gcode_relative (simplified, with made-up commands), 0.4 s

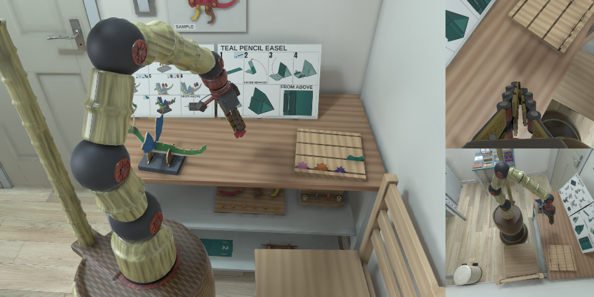R 540 38 905, 32 -16 -93, -43 -90 1, 3. Base. Camera -315 -550 1691, 60 47 -65, 59 -81 -4

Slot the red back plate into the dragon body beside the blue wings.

G91 G1 X-54.7 Y70.2 Z7.1 A-0.5 B-1.8 C15.7 S0.0
